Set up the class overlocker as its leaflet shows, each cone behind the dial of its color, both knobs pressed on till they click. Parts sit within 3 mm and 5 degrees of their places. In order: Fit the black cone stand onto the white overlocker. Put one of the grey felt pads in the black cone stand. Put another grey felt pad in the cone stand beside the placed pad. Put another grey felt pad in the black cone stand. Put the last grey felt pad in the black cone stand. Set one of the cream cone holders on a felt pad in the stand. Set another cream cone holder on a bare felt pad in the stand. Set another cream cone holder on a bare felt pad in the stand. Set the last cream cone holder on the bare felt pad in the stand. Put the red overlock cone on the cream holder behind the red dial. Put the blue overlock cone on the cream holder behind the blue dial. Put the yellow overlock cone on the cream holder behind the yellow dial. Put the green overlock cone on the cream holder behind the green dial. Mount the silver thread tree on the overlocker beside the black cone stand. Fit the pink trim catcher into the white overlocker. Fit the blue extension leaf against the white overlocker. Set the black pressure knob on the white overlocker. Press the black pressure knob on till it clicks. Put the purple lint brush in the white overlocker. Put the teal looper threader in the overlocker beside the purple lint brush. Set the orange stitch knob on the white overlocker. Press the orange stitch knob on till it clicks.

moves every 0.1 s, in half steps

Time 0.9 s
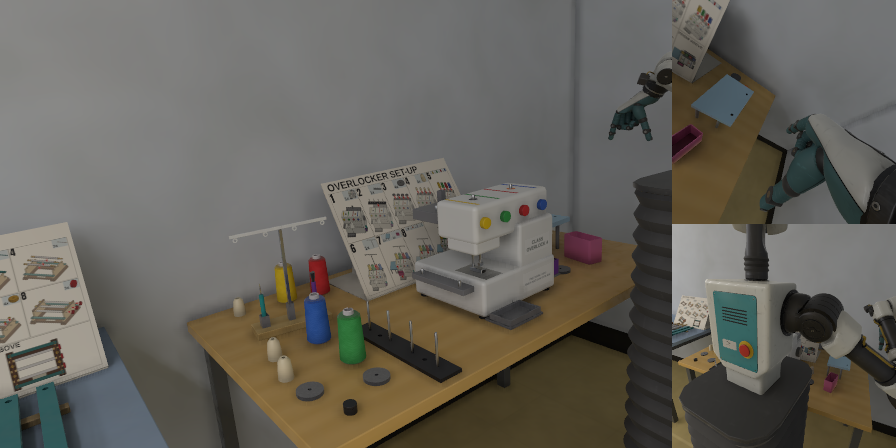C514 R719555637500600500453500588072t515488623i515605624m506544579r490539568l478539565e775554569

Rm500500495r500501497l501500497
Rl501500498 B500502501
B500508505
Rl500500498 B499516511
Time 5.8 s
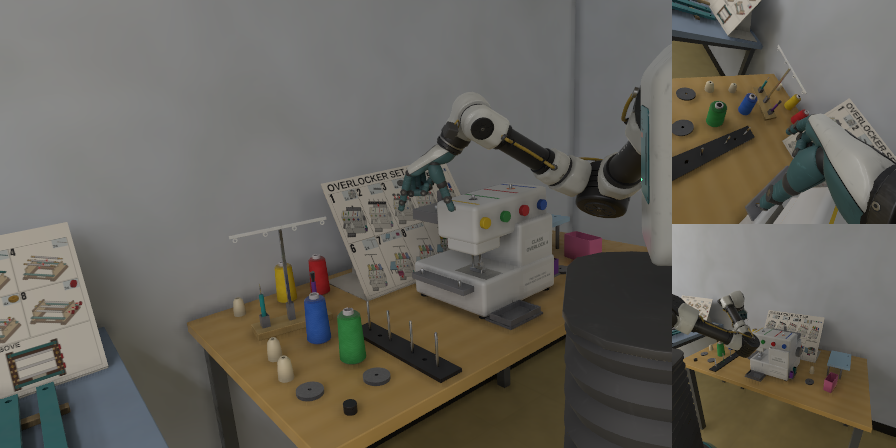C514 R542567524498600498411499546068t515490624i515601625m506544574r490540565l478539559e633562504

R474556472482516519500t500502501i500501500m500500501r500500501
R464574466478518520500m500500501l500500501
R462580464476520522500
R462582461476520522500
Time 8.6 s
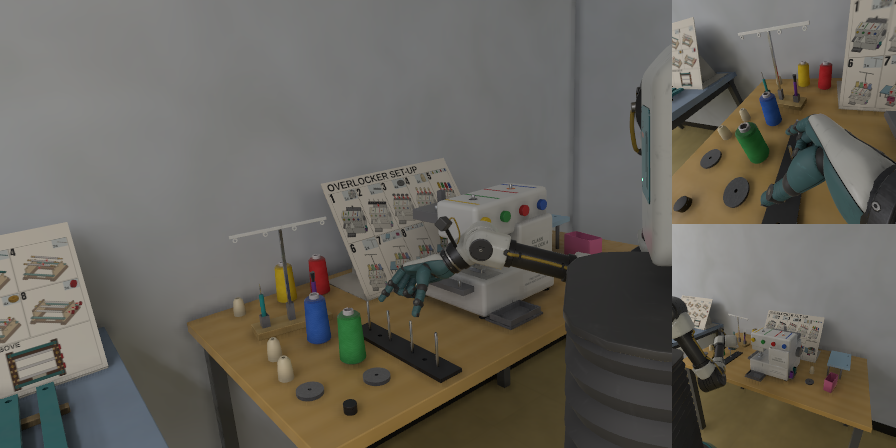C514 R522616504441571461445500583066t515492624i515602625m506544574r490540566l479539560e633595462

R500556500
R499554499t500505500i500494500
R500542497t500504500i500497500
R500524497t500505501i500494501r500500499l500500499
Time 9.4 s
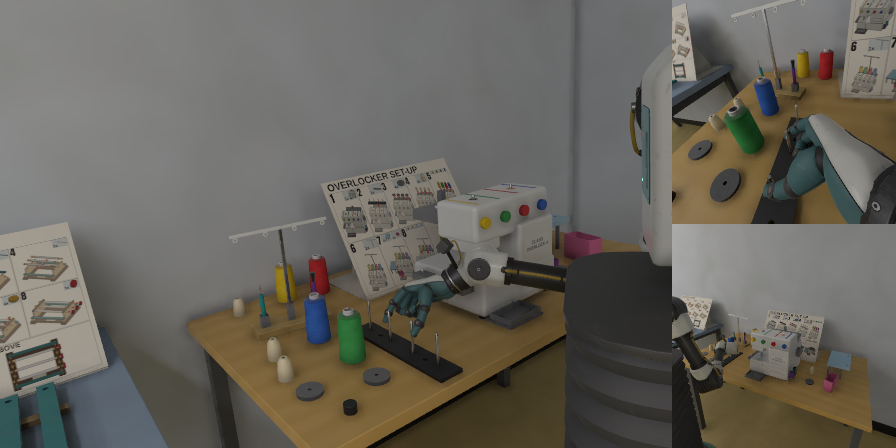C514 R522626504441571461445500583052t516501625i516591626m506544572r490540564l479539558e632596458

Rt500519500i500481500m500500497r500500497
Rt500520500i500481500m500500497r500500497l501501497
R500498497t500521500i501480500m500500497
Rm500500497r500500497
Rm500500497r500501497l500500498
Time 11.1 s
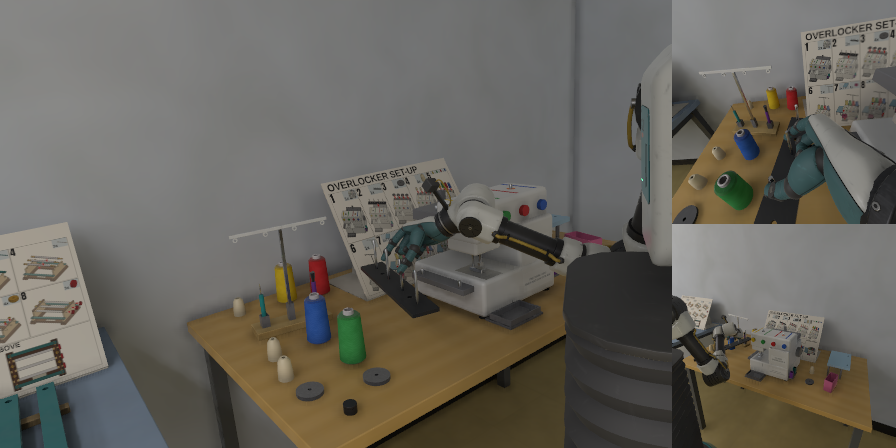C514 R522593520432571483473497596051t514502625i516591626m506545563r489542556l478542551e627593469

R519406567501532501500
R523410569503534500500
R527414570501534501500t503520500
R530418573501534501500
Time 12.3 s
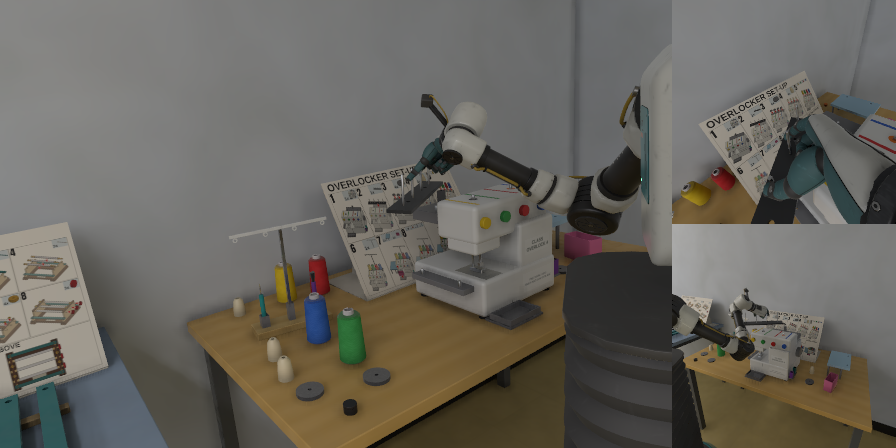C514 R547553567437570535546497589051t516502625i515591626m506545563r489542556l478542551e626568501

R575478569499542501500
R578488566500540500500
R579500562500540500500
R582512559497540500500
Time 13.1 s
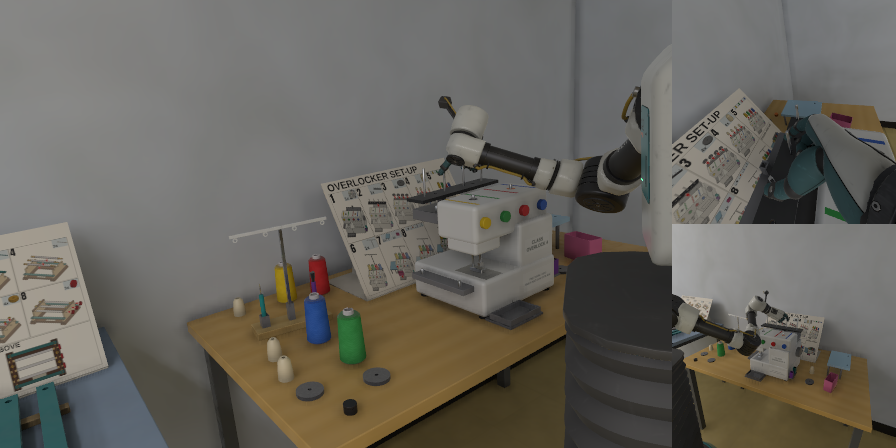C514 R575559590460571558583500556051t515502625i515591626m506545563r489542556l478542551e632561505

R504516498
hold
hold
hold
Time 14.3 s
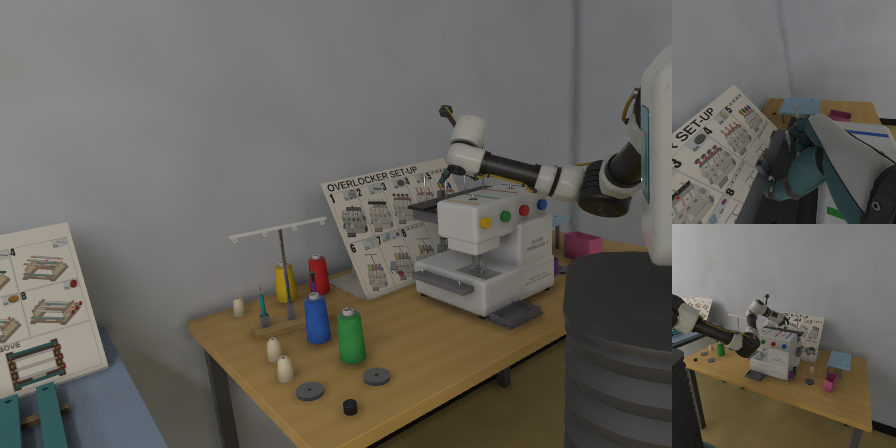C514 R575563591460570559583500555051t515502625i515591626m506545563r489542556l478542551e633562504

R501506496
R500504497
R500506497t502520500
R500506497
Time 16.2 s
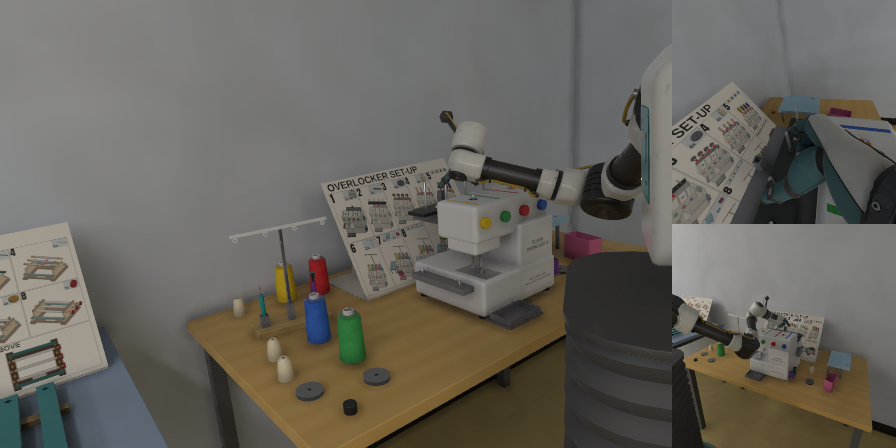C514 R575567590460570559583500555064t515493624i515601625m506544566r490542558l478541552e633563503

Rm500500506r500499507
Rm500499505l500500502
Rm500499504r500499505l500501503
Rm500500503
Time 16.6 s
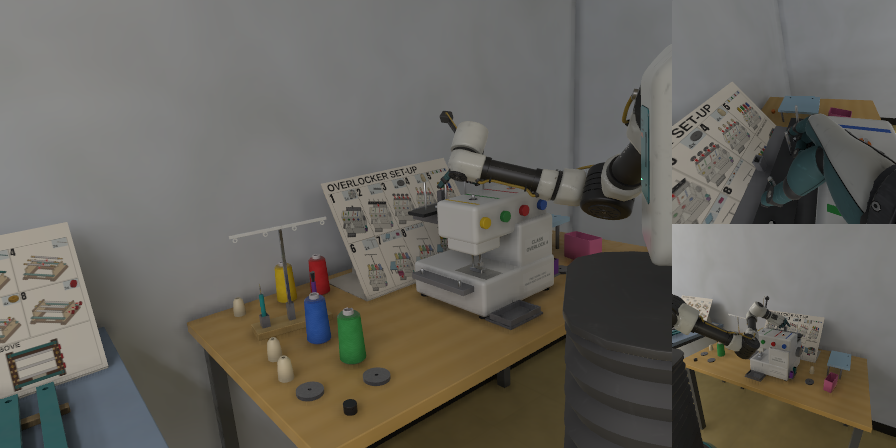C514 R575567590460570559583500555065t515492624i515600626m506543573r490540565l478539556e633563503

Rl500500503
Rm500500501
R500492497
R500480497l501500501
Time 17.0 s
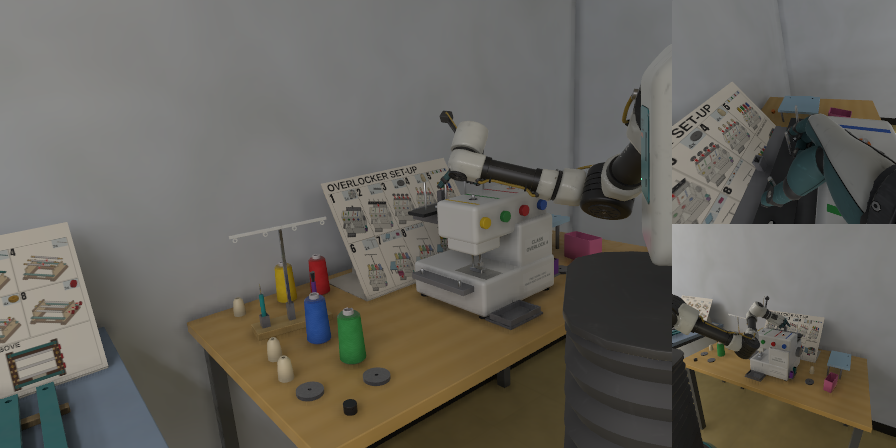C514 R575566590460570559583500555065t515492624i515600626m506544574r490540566l478539559e633563503

R500462497
R500440497
R500428497
R500436497
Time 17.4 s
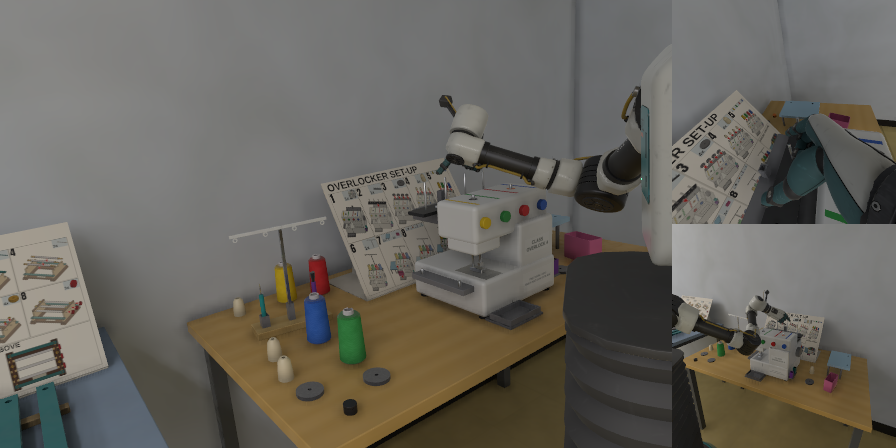C514 R575556590460570559583500555065t515492624i515600626m506544574r490540566l479540559e632560506

R500454497
R501474499
hold
hold
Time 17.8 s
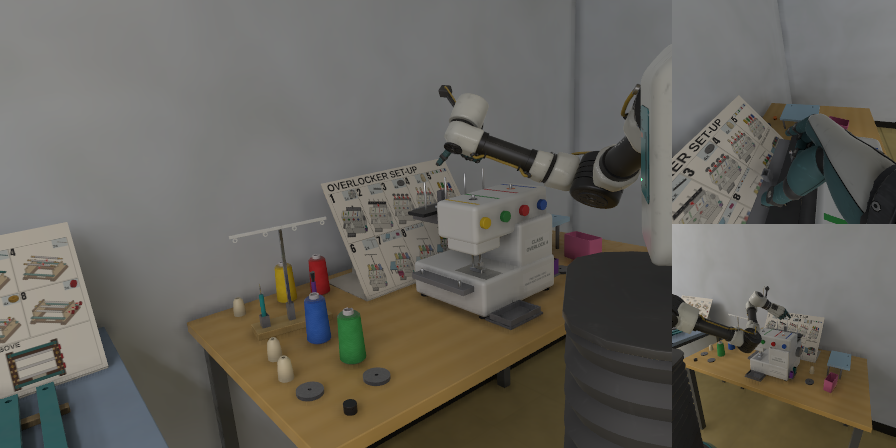C514 R576551591461570559583500555065t515492624i515600625m506544574r490540566l479540559e630558507

hold
hold
hold
R498498496
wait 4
Rt500499500i501502499m500500504
Rt500498500i504504499m499502521
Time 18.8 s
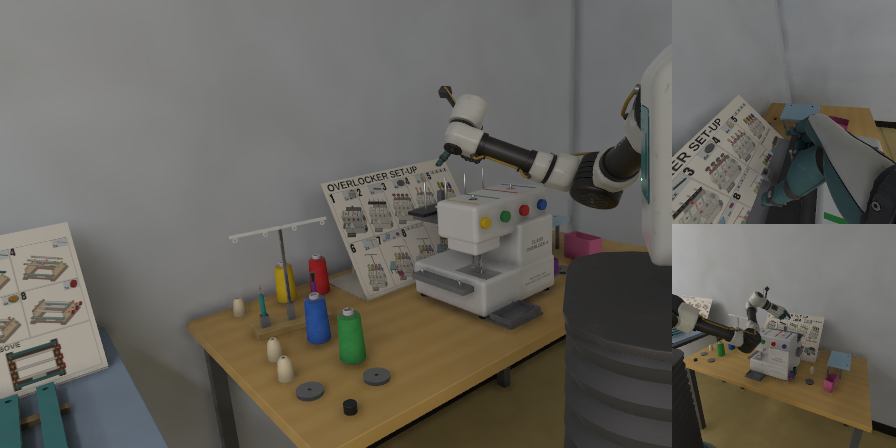C514 R575552590460570559583500555065t515492624i515600625m506543575r490540566l479540559e630558507

Rt501497500i507505499m499523542
Rt501497499i507506498m500555545
Rm501554530
Rm501542510
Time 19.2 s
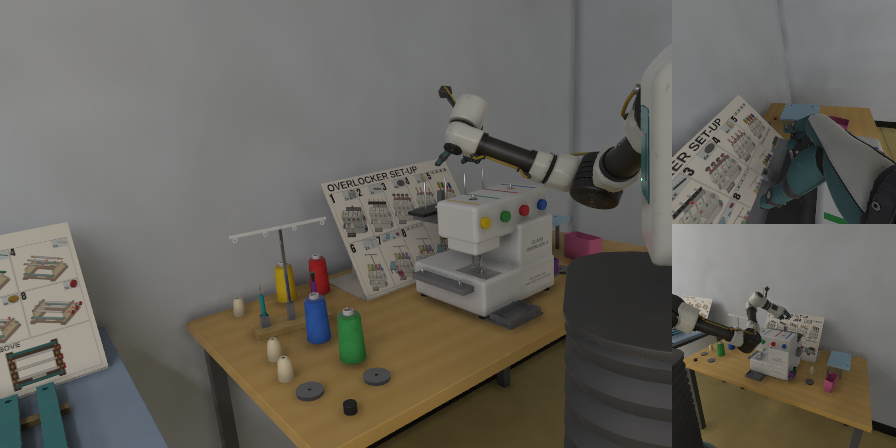C514 R575552590460570559583500555092t515488623i523602625m505587625r490540566l479540559e630558507

Rm501519500
hold
hold
Rt500502501i501502500m500499500
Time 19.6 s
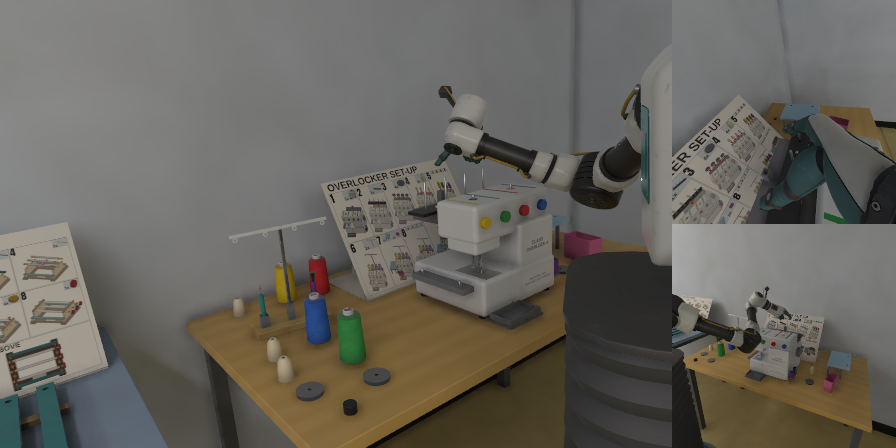C514 R575552590460570559583500555096t516488623i523601626m506606625r490540566l479540559e630558507

R496494496503494497500t499517502i501491500m500488500
R490494493506486497500
R477492486508476491500i500490500m500488500
R466492478510470490500t500499500i500502500m500499500
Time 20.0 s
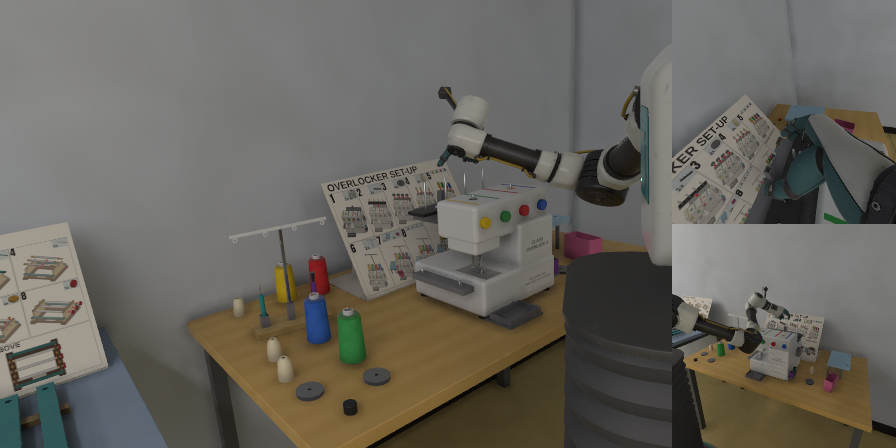C514 R573551590457570558578496562074t515504625i524592626m506594625r490540566l479540559e634557507

R453494469511464486500t500506500i500496500m500494500r500500499l500500499
R447498463511462486500t500502500i500501500m500499500r501500500l500499500
R442502459511462486500t501511500i500496500m500495500r500500498l500500499
R440504456510462487500t501516499i499494500m500493500r500500497l500500497
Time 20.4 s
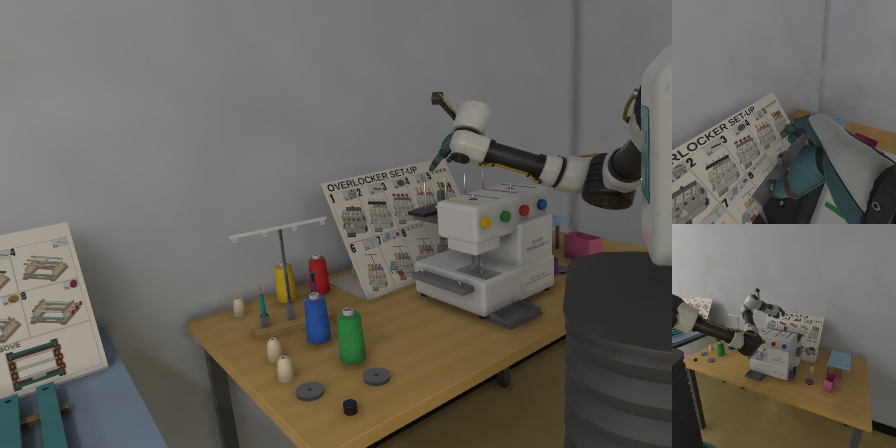C514 R563551583451570552560484579069t515507625i524591626m506591625r490540566l478539559e635560505

R439508453508462486500t500499500i500501500m500498500r500500501l501500500
R438510449510462484500t500493499i500499499r500500502
R438514446510462484500r500500502l500500502
R439514445508462486500l500500501
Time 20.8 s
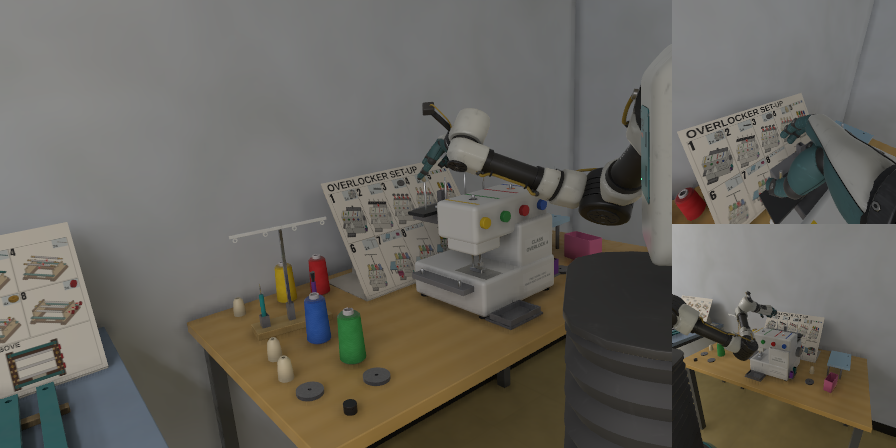C514 R551554574446573543536474590067t515507624i524589625m506588625r490540566l479539559e631567501

R439518442508460486500t500498500
R438518441508462486500
R439522439510462484500
R438522438510462484500
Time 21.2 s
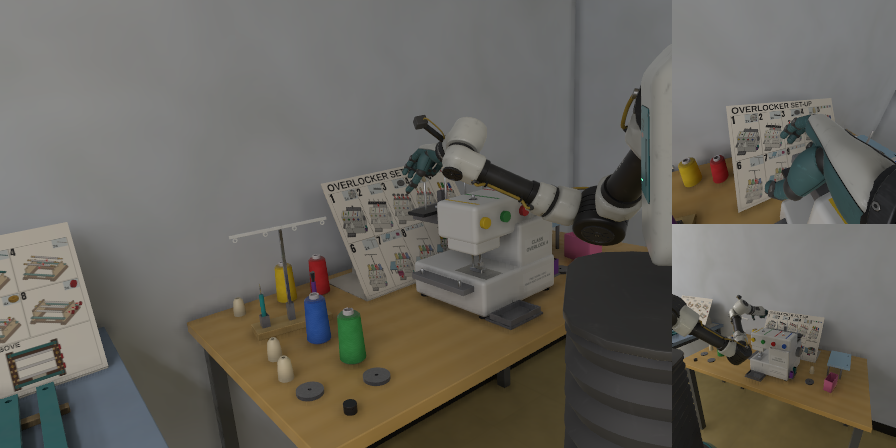C514 R539559562444577533509467594069t515505624i524588625m506589625r490540566l479539559e625575495

R439526436510462484500
R439528434508462486500
R440530432507462484500
R442532431508462483500
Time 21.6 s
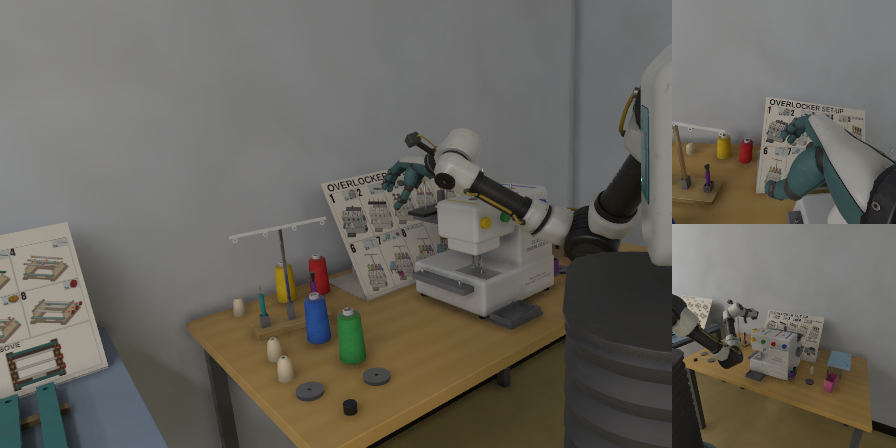C514 R527565550446581523482462591069t515505624i524588625m506589625r490540566l479539559e616582486

R440534429510460484500
R442536428508462486500
R442536428507462484500
R443538426508462483500
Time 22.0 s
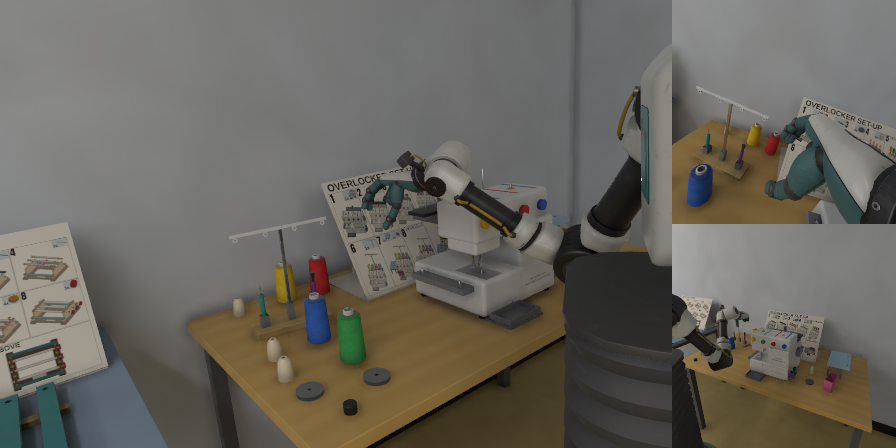C514 R515573536450586514455461580069t515505624i524588625m506589625r490540566l479539559e607588476

R443540426508460483500
R444542425507460484500
R444544425507462484500
R446546424507462484500
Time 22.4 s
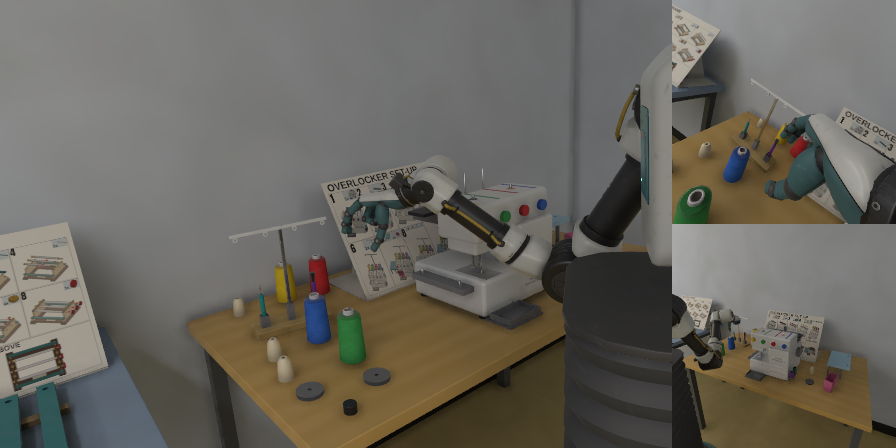C514 R504582522458590506432464564069t515505624i524588625m506589625r490540566l479539559e597590465

R444546422508462483500
R447548422508462483500
R447550422507462484500
R450550422507462484500
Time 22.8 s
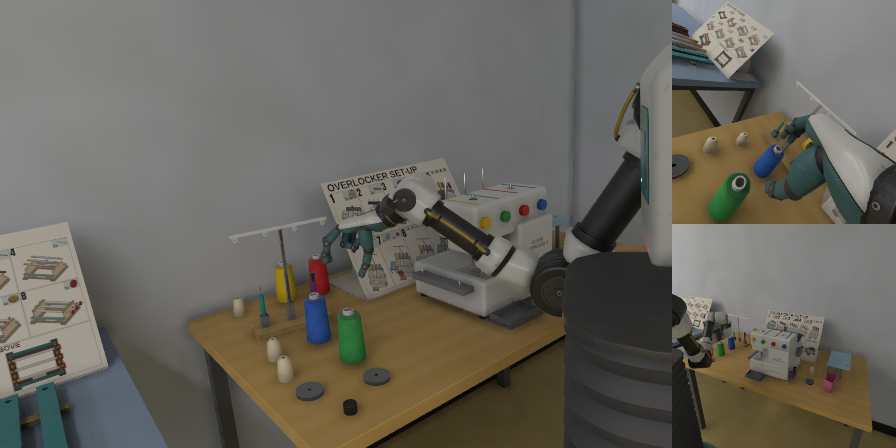C514 R494592507468595501414470542069t515505624i524588625m506589625r490540566l479539559e588590455

R450552422507462484500
R451552423507462484500
R451556423507460484500
R456556425507462484500
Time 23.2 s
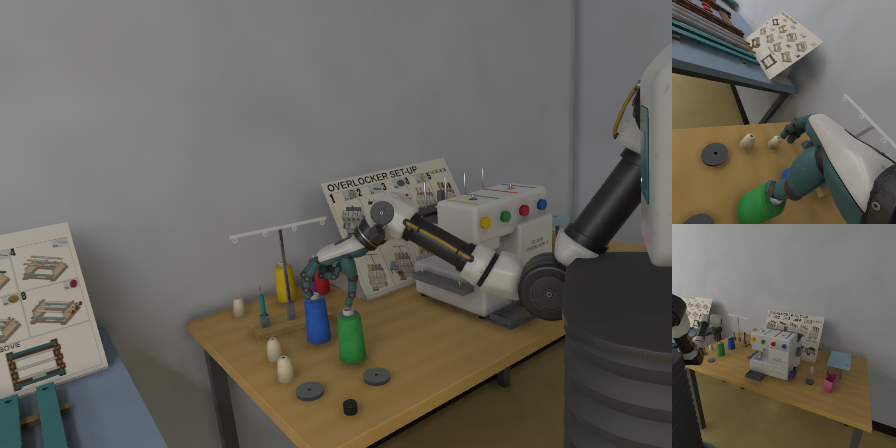C514 R484603492478598498404479517069t515505624i524588625m506589625r490540566l479539559e579587447

R459556427507462484500
R460558429505462486500
R462558433505462486500
R465560439505462486500
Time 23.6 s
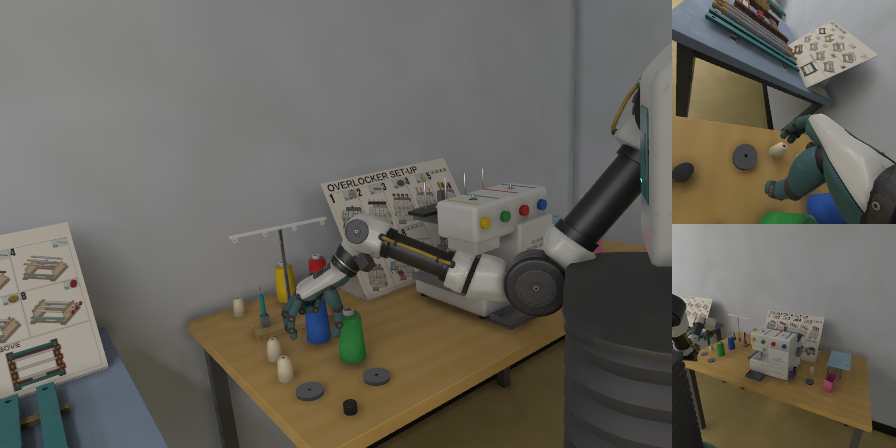C514 R477615478489599498401489491069t515505624i524588625m506589625r490540566l479539559e572583443

R475552451505466486500
R484544465503472489500
R491528480501480493500
R496516490501488496500
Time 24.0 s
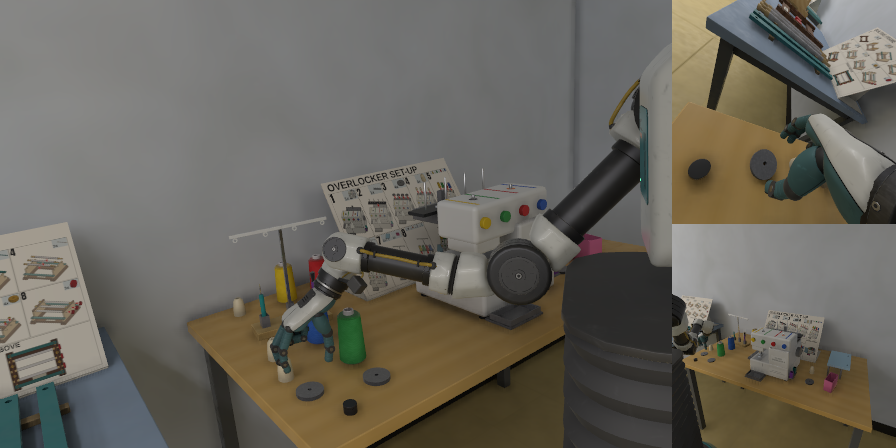C514 R473625471498600499404498471069t515505624i524588625m506589625r490540566l479539559e565577443

hold
R501498499500498500500
hold
hold
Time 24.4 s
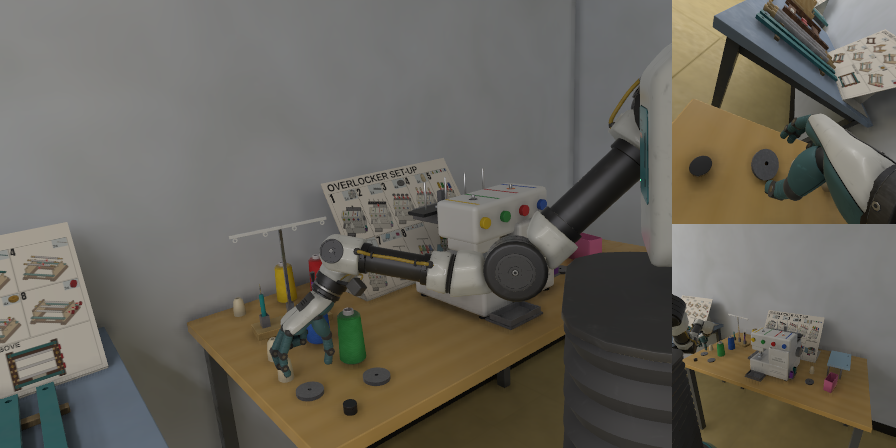C514 R473626471499600499405499468069t515505624i524588625m506589625r490540566l479539559e565577444

hold
hold
hold
R501498499
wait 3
R501516499
R501536501503502500500
R503552500
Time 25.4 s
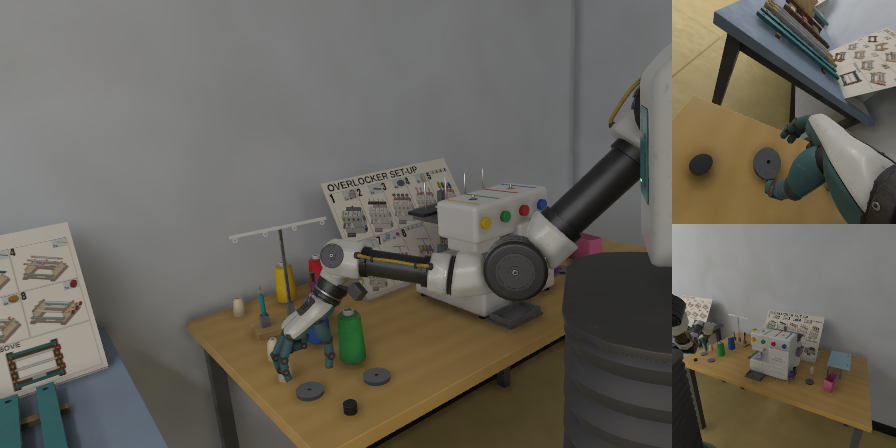C514 R473630471499600499405499468069t515505624i524588625m506589625r490540566l479539559e565577444

R501552499t500505500i500494500m500495500
R501538499
R500522500t500505500m500495500
Rt500504500m500498500
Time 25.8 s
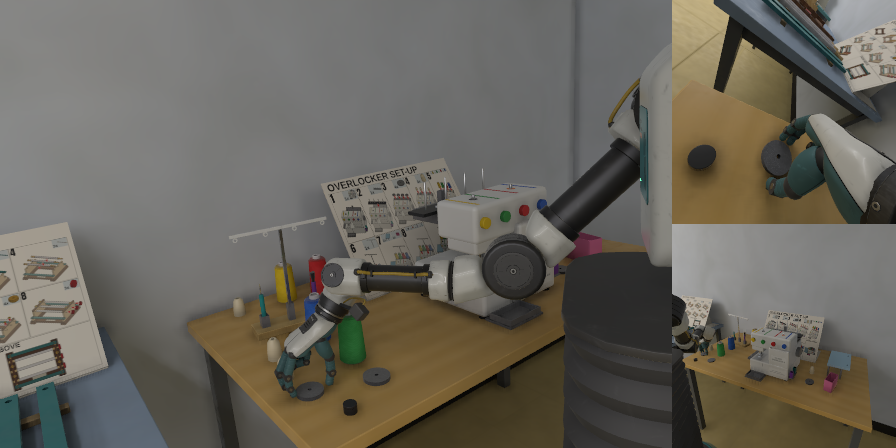C514 R473638472499600500405499469059t515509624i524583625m506584625r490540566l479539559e565576446

Rt499500500
R501496496t500501500
Rt500510500i500495500m500490500
Rt500510500
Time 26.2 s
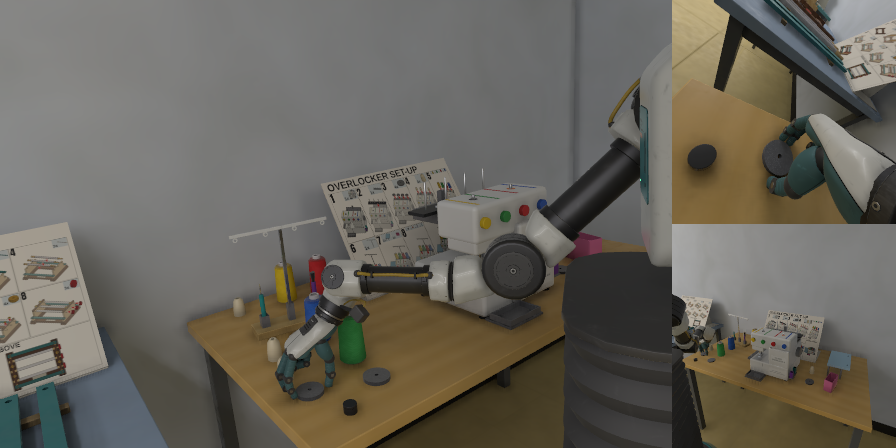C514 R473639472499600500405499469055t515512624i524582625m506582625r490540566l479539559e565576446

Rt500504500i500495500m500495500
Rt500498500i500495501m500501500
Rt500503499i500499500m500497499
Rt500510499i500498500m500494499r500500498l500500498
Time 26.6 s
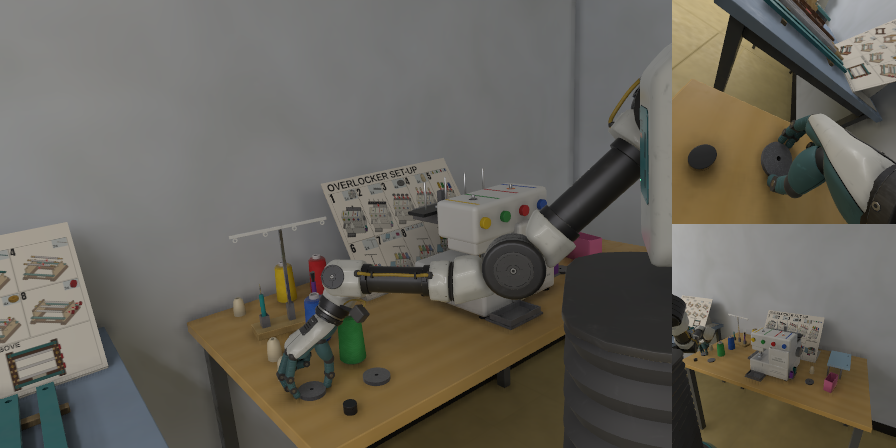C514 R473639472499600500405499469050t515513625i524577626m506578626r490540566l479539559e565576446

Rt501517498i500496499m500492498r500500497
Ri499495499l501500497
Rt501516498i499493499m500491498r500500497
Rr500500497l501501497
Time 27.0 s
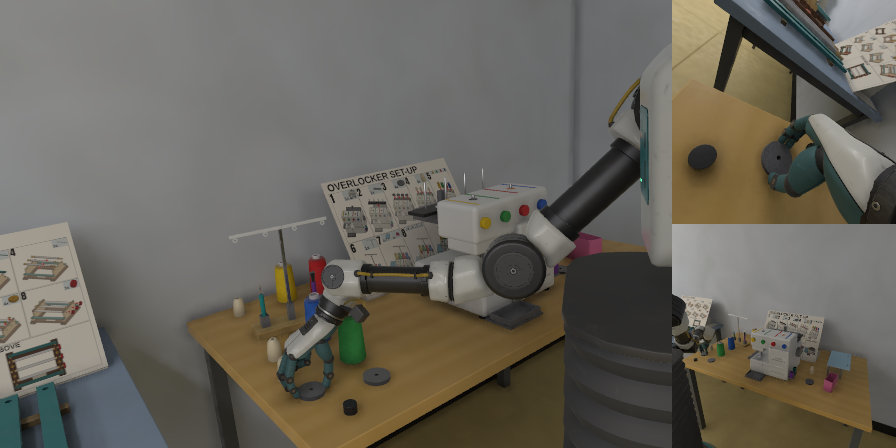C514 R473639472499600500405499469047t515516624i523578625m506577625r490540562l479539556e565576445

hold
Rr500500497l500500498
Rr500500497l500500498
R501494499500502500500
R501478499
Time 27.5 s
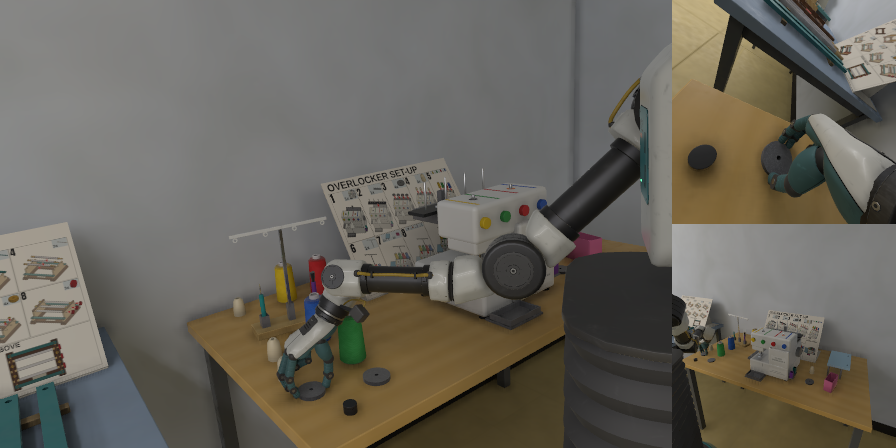C514 R473638472499600500405499469047t515516625i523577625m507577625r490540559l479540553e565576445

R506458503500504500500r500501498l500501498
R516432518501510499500
R533414535501516499500
R544402550501520499500r499501499l500501499
